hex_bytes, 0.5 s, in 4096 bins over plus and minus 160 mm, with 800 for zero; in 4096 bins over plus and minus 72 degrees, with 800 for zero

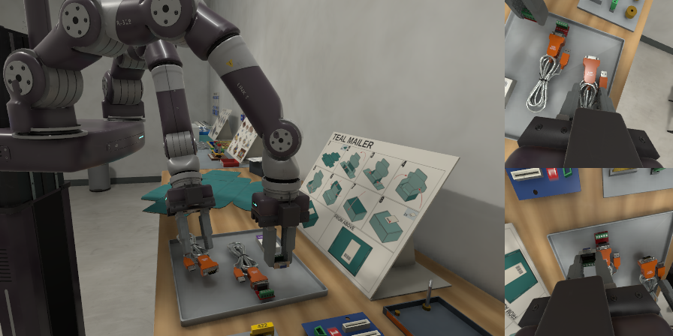R 55 286 508, 0 100 -1, -94 0 -33, 25. L -105 298 564, 24 85 -47, -89 0 -46, 35. Base. Camera 355, 1 22 97, 100 -3 0

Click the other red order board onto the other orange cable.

8049197DC7FB7FA39CD75800800800800800800B0A800800800
